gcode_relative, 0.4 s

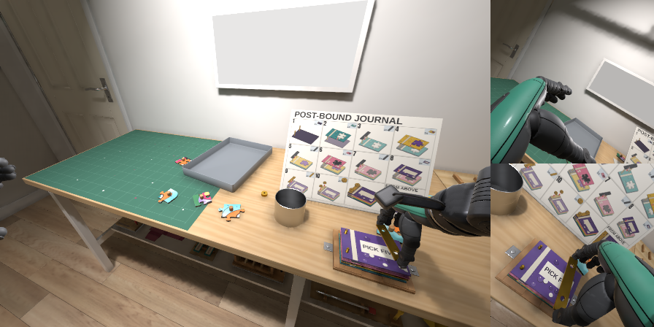R 497 -245 103, -4 -1 -100, 99 -12 -3, 87, tips 15 2 125, 21 102 125, 4 107 124, -13 102 121, -27 96 106. L 363 394 286, 69 -71 -14, -69 -60 -41, 96, tips 15 12 123, 21 -106 124, 4 -106 125, -13 -107 122, -28 -104 102. Base. Head 8 17. Camera 205 13 454, 85 13 -52, 13 -99 -3

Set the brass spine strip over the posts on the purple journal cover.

T1 G91 G1 X0.0 Y0.0 Z0.0 A0.0 B0.0 C0.0 S72.4
M100 (base) 33.6 91.1 -5.9
